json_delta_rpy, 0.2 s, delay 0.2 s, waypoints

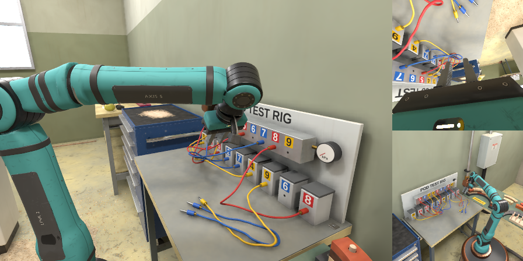R 428 -199 262, 27 58 -77, -91 41 -1, 27. Camera -61 -607 479, 68 68 -28, 70 -71 -2

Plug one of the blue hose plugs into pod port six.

{"arm": {"position": {"x": -32.7, "y": 8.4, "z": -59.2}, "rotation": {"roll": -0.7, "pitch": 0.9, "yaw": 20.1}}}
